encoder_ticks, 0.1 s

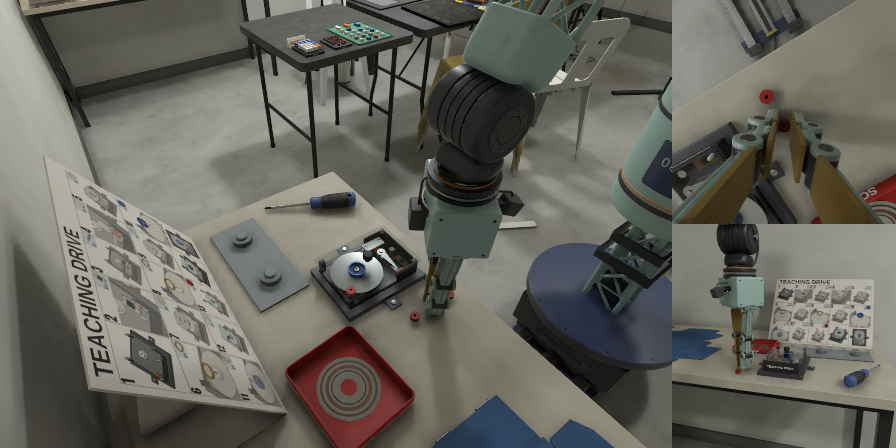R joints 4 51 100 0 30 34, 830 -60 808, 0 0 -100, 61 79 0, 15. Torso joints 130. Base. Camera 1180 197 1360, -39 -62 -68, -84 55 -3
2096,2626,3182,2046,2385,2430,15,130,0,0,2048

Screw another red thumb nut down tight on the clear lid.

2100,2602,3182,2046,2409,2286,8,130,0,0,2048
